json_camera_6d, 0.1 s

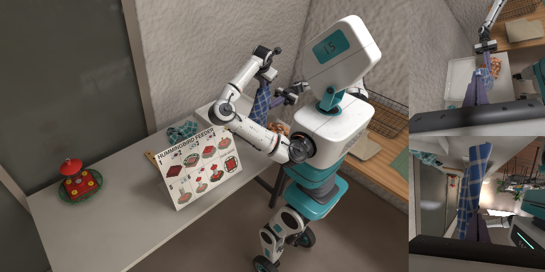R 358 -160 1419, -74 47 -49, 67 51 -54, 2. L 286 -255 1277, 23 26 94, 70 63 -34, 3. Base. Camera 1120, 0 -72 -69
{"right": {"position": [0.358, -0.160, 1.419], "rotation": [0.001, 0.725, 0.688, 0.675, 0.507, -0.536], "gripper": 0.002}, "left": {"position": [0.286, -0.255, 1.277], "rotation": [0.678, -0.734, 0.036, 0.699, 0.629, -0.339], "gripper": 0.003}, "base": [0.000, 0.000, 0.000]}

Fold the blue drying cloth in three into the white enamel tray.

{"right": {"position": [0.358, -0.160, 1.419], "rotation": [0.001, 0.725, 0.688, 0.675, 0.507, -0.536], "gripper": 0.000}, "left": {"position": [0.286, -0.255, 1.277], "rotation": [0.678, -0.735, 0.036, 0.700, 0.629, -0.338], "gripper": 0.000}, "base": [0.000, 0.000, 0.001]}
